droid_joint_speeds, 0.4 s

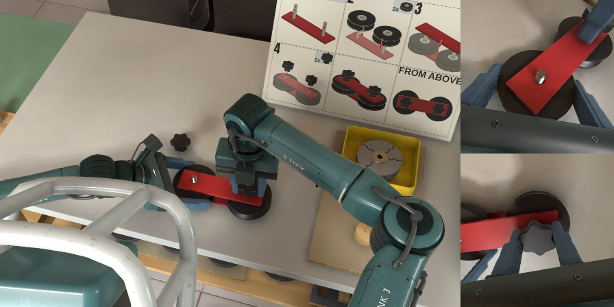R joints 88 17 -86 83 -92 93 61, 490 -33 54, 0 0 -100, 9 -100 0, 38. L joints 56 53 -72 115 -118 34 7, 490 78 21, 48 -67 -57, -82 -58 -1, 88. Torso joints 260. Camera -56 -189 922, 57 20 -80, 28 -96 -3

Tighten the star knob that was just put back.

[-0.01, 0.00, 0.01, -0.01, 0.00, 0.01, 0.44, 0.73, 0.00, 0.00, 0.00, 0.00, 0.00, 0.00, 0.00, 0.28, 0.000]
